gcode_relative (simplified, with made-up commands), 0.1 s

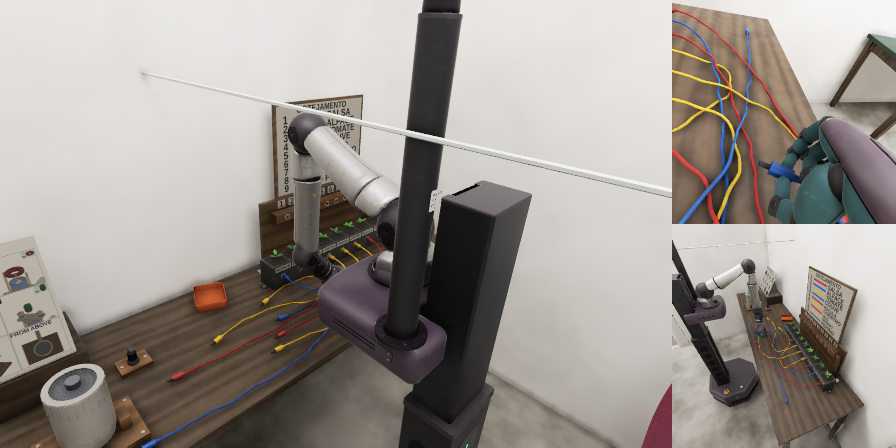R 415 -168 77, 31 -20 -93, -54 -84 0, 1, tips 18 35 105, 18 58 107, 7 45 63, -10 43 56, -22 42 51. Base. Camera -363 619 834, 64 -64 -43, -69 -72 3

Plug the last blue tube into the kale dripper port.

G91 G1 X23.5 Y-4.2 Z-1.9 A-0.2 B-0.3 C5.4 S0.0
